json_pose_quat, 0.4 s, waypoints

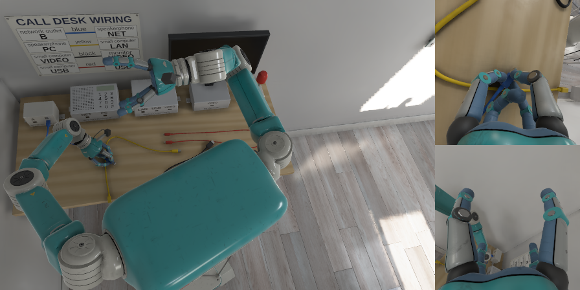R 305 52 630, 27 96 -7, 96 -27 -4, 126, tips 0 -73 123, 72 0 123, 0 72 123, -72 0 123. L 438 120 13, -45 -37 -82, -63 -52 58, 0, tips 0 16 123, 11 0 122, 0 17 79, -12 0 122. Base. Camera -116 159 1196, 30 -35 -89, -54 -83 15
{"right": {"position": [0.305, 0.052, 0.630], "rotation": [0.425, -0.591, -0.431, -0.534], "gripper": 0.126, "thumb": [0.000, -0.073, 0.123], "index": [0.072, 0.000, 0.123], "middle": [0.000, 0.072, 0.123], "ring": [-0.072, 0.000, 0.123]}, "left": {"position": [0.438, 0.120, 0.013], "rotation": [0.275, 0.861, -0.408, -0.128], "gripper": 0.000, "thumb": [0.000, 0.016, 0.123], "index": [0.011, 0.000, 0.122], "middle": [0.000, 0.017, 0.079], "ring": [-0.012, 0.000, 0.122]}, "base": [0.000, 0.000, 0.000]}

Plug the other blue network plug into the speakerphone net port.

{"left": {"position": [0.438, 0.120, 0.015], "thumb": [0.000, 0.014, 0.122], "index": [-0.007, 0.000, 0.112], "ring": [0.007, 0.000, 0.111]}}
